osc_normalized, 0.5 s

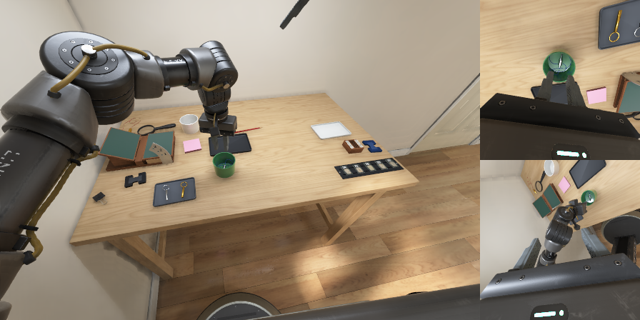R 587 -122 531, 18 56 -81, -28 -75 -59, 80. L 607 0 146, 1 -2 -100, 32 95 -2, 26. Base. Camera 129 -9 582, 68 -8 -73, -12 -99 0

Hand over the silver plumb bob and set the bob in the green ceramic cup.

[0.000, 0.000, 0.000, 0.000, 0.000, 0.000, -0.45, 0.001, -0.005, 0.171, -0.001, -0.004, -0.001, -0.31, 0.000, 0.000, 0.000]
